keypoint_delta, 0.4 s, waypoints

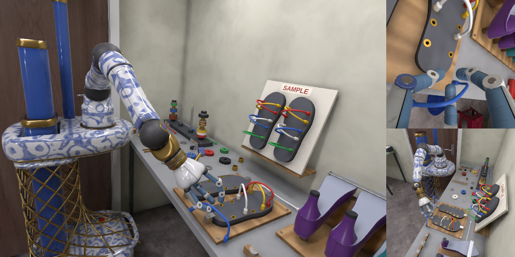R 92 366 512, 70 71 -5, 29 -36 -89, 21, tips 0 -18 147, 16 9 147, -16 9 147. Base. Camera 451, 3 29 96, 100 -9 0

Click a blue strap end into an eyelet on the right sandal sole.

R509457505504496490497505512t500507500i495497500m506497500 B500501500
